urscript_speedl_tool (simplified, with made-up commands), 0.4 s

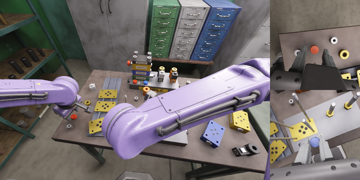R 21 383 173, 16 89 43, 94 0 -34, 24. L -296 463 270, -33 93 15, 41 0 91, 42. Base. Camera 515, 0 74 67, 100 0 0

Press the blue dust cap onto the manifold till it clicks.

right: speedl(in_tool([-0.016, -0.006, 0.085, 0.00, 0.01, 0.00]), a=5)
right: rq_move(251)
left: speedl(in_tool([0.000, 0.000, 0.000, 0.00, 0.00, 0.00]), a=5)
left: rq_move(142)
set_base([0.000, 0.000, 0.000])
